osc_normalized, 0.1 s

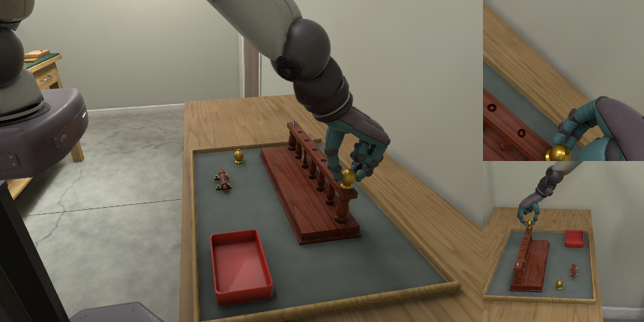R 638 -151 991, -1 -1 -100, 99 11 -1, 17, tips 16 32 123, 23 63 124, 6 65 124, -10 42 56, -22 41 51. Base. Camera 393 -567 1265, 13 87 -48, 99 -16 -2

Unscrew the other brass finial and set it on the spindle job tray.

[-0.001, -0.006, 0.003, 0.001, -0.004, 0.328, 0.95, 0.000, 0.000, 0.000, 0.000, 0.000, 0.000, 0.000, 0.000, 0.000, 0.000, 0.000, 0.000, 0.000, 0.000, 0.000, 0.000, 0.000, 0.000]
